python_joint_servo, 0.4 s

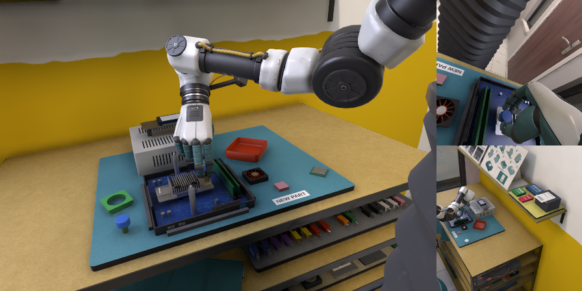R joints 25 29 72 63 -111 -103, 418 -357 68, 0 0 -100, -25 97 0, 19, tips 14 28 124, 24 62 125, 7 62 125, -10 43 56, -22 42 50. Torso joints 455. Base. Camera 234 118 356, 28 -86 -42, -96 -27 -7
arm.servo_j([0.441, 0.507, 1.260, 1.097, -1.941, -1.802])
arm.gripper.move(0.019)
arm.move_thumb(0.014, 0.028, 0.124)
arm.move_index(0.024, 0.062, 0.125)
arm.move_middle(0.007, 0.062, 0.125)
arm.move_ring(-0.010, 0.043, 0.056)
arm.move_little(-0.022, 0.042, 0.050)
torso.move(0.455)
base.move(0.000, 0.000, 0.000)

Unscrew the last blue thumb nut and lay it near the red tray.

arm.servo_j([0.193, 0.649, 1.536, 1.250, -1.517, -1.213])
arm.gripper.move(0.029)
arm.move_thumb(0.014, 0.024, 0.124)
arm.move_index(0.024, 0.068, 0.125)
arm.move_middle(0.007, 0.067, 0.125)
arm.move_ring(-0.010, 0.042, 0.056)
arm.move_little(-0.021, 0.041, 0.051)
